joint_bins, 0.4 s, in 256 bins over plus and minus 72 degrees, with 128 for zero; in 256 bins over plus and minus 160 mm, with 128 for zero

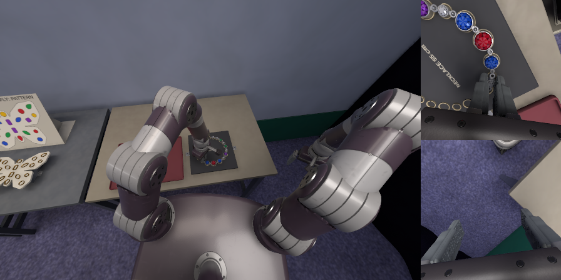R joints 37 17 28 109 0 26 -12, 327 -391 137, 0 0 -100, 43 91 0, 94. L joints -20 28 39 97 0 17 79, 381 73 47, -1 0 -100, -86 51 1, 13. Torso joints 747. Base. Camera 13 3 791, 55 4 -83, 7 -100 0

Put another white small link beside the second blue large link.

128 128 128 128 128 128 128 255 128 130 129 127 128 126 131 25 128 128 128 128
